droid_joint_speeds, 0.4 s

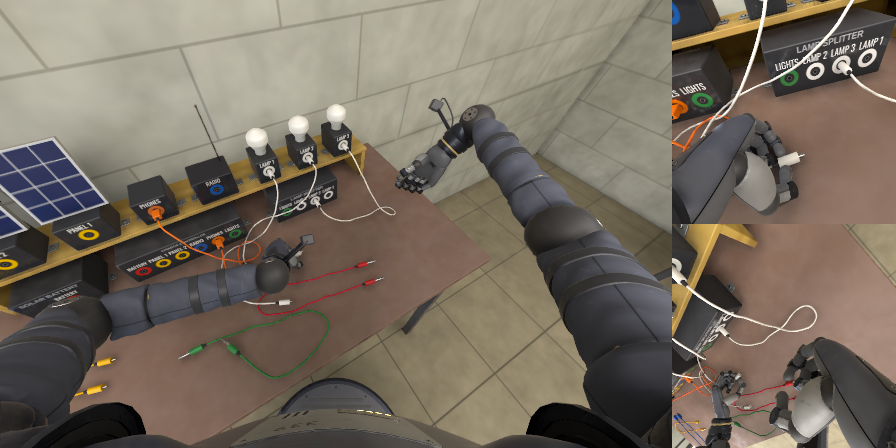R joints 64 24 -45 43 90 -98 64, 613 -155 187, -48 84 -25, 33 -9 -94, 7, tips 17 31 106, 18 62 108, 7 44 74, -10 40 66, -21 39 60. L joints 37 37 -80 106 0 -73 125, 503 118 -4, 25 -34 -91, -80 -60 0, 4, tips 18 -33 106, 19 -60 108, 6 -44 74, -10 -40 66, -22 -39 60. Torso joints 771. Base. Head 0 53. Camera 124 0 655, 61 0 -80, 0 -100 0

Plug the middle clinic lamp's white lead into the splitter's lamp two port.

[0.00, 0.00, 0.00, 0.00, 0.00, 0.00, 0.00, 0.92, 0.000, 0.000, 0.000, 0.000, 0.000, 0.000, 0.000, 0.000, 0.000, 0.000, 0.000, 0.000, 0.000, 0.000, 0.000, 0.00, 0.00, 0.00, 0.00, 0.00, 0.00, 0.00, 1.00, 0.003, -0.026, -0.016, 0.005, 0.026, -0.017, 0.000, -0.001, -0.007, 0.000, 0.000, -0.004, 0.002, -0.002, -0.005, 0.000, 0.000, 0.000, 0.000, 0.00, 0.00]
